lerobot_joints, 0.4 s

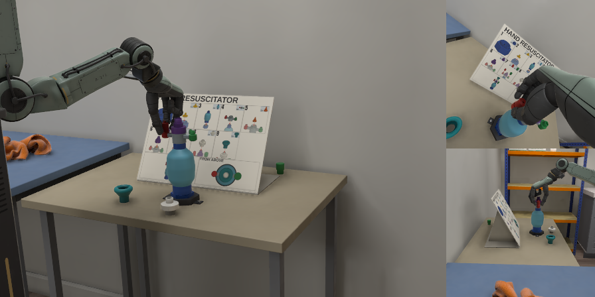R joints 30 -7 116 17 -73 -26, 495 -150 980, 5 0 -100, 100 -7 5, 23, tips 21 32 148, 31 72 149, 7 75 149, -13 51 67. Torso joints 822. Base. Camera -890 -992 1328, 87 42 -25, 42 -91 -4
{"j1.pos": 29.8, "j2.pos": -7.0, "j3.pos": 116.0, "j4.pos": 17.0, "j5.pos": -72.8, "j6.pos": -25.5, "grip.pos": 20, "thumb_x.pos": 20.8, "thumb_y.pos": 32.1, "thumb_z.pos": 148.5, "index_x.pos": 30.5, "index_y.pos": 72.4, "index_z.pos": 149.1, "middle_x.pos": 7.2, "middle_y.pos": 75.4, "middle_z.pos": 148.8, "ring_x.pos": -13.5, "ring_y.pos": 51.2, "ring_z.pos": 67.0, "t1.pos": 822.2, "forward.pos": 0.0, "left.pos": 0.0, "turn_left.pos": 0.0}

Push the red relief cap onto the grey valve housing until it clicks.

{"j1.pos": 29.8, "j2.pos": -6.8, "j3.pos": 116.5, "j4.pos": 16.5, "j5.pos": -74.6, "j6.pos": -25.2, "grip.pos": 21, "thumb_x.pos": 19.8, "thumb_y.pos": 34.1, "thumb_z.pos": 148.5, "index_x.pos": 30.5, "index_y.pos": 76.4, "index_z.pos": 150.1, "middle_x.pos": 8.2, "middle_y.pos": 77.6, "middle_z.pos": 149.8, "ring_x.pos": -13.4, "ring_y.pos": 49.0, "ring_z.pos": 77.5, "t1.pos": 822.3, "forward.pos": 0.0, "left.pos": 0.0, "turn_left.pos": 0.0}
